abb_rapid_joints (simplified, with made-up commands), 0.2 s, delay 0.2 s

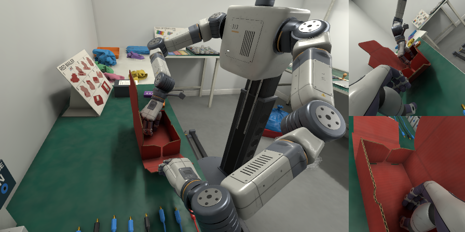R joints 62 34 -94 103 31 -53 58, 513 -39 18, 0 0 -100, 87 49 0, 20, tips 14 30 124, 22 65 125, 4 65 125, -13 65 122, -28 67 109. L joints 53 37 -50 41 121 -94 -114, 578 273 69, 4 -45 -89, 23 87 -43, 32, tips 15 -24 125, 21 -70 125, 4 -70 125, -13 -71 121, -28 -72 109. Torso joints 731. Base. Camera 773 556 496, -45 -73 -52, -87 49 6
T_ROB_R: MoveAbsJ [62.0,33.5,-94.2,103.4,30.8,-53.5,58.5], v10, fine, tool0;
T_ROB_R: g_MoveTo 20.3;
T_ROB_R: Set_thumb [13.6,29.6,124.4];
T_ROB_R: Set_index [21.6,65.1,125.2];
T_ROB_R: Set_middle [3.9,64.7,125.3];
T_ROB_R: Set_ring [-12.8,64.5,122.0];
T_ROB_R: Set_little [-28.0,67.3,109.5];
T_ROB_L: MoveAbsJ [53.2,36.7,-49.8,40.8,121.2,-93.6,-113.7], v10, fine, tool0;
T_ROB_L: g_MoveTo 31.5;
T_ROB_L: Set_thumb [15.1,-23.7,124.8];
T_ROB_L: Set_index [20.8,-70.2,125.0];
T_ROB_L: Set_middle [3.7,-70.2,125.4];
T_ROB_L: Set_ring [-12.5,-71.0,121.4];
T_ROB_L: Set_little [-27.9,-72.5,109.0];
Set_torso [730.9];
Set_base [0.0,0.0,0.0];

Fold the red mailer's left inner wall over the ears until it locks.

T_ROB_R: MoveAbsJ [60.5,33.3,-94.7,101.7,28.8,-52.0,59.0], v50, fine, tool0;
T_ROB_R: g_MoveTo 19.8;
T_ROB_R: Set_thumb [17.8,29.7,125.4];
T_ROB_R: Set_index [21.0,64.6,125.7];
T_ROB_R: Set_middle [3.9,65.1,125.9];
T_ROB_R: Set_little [-27.9,67.5,109.5];
T_ROB_L: MoveAbsJ [53.6,35.4,-49.9,38.4,120.8,-94.0,-115.1], v50, fine, tool0;
T_ROB_L: g_MoveTo 31.8;
T_ROB_L: Set_thumb [15.0,-23.7,124.9];
T_ROB_L: Set_index [20.9,-69.7,125.0];
T_ROB_L: Set_middle [3.7,-70.5,125.2];
T_ROB_L: Set_ring [-12.4,-70.5,121.0];
T_ROB_L: Set_little [-27.8,-72.5,109.0];
Set_torso [729.8];
Set_base [0.1,0.1,0.0];
